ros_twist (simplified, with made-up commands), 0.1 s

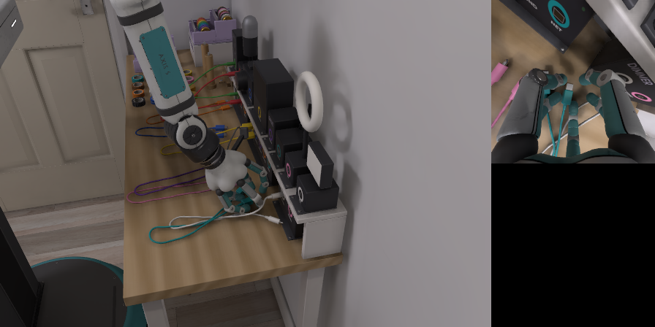R 633 -166 25, 53 3 -85, -19 -97 -16, 45, tips 0 -29 147, 28 -9 147, 18 28 147, -17 24 146, -28 -9 145. Base. Camera 469 -896 682, 16 78 -60, 97 -22 -2

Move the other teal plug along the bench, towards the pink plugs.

twist: {linear: {x: -0.042, y: -0.003, z: 0.070}, angular: {x: 0.00, y: 0.00, z: 0.00}}
gripper: {position: 0.051}
thumb: {thumb_x: 0.000, thumb_y: 0.000, thumb_z: 0.000}
index: {index_x: 0.000, index_y: 0.000, index_z: 0.000}
middle: {middle_x: 0.004, middle_y: -0.010, middle_z: 0.005}
ring: {ring_x: 0.000, ring_y: 0.000, ring_z: 0.000}
little: {little_x: 0.000, little_y: 0.000, little_z: 0.000}
cmd_vel: {linear: {x: 0.000, y: 0.000}, angular: {z: 0.00}}
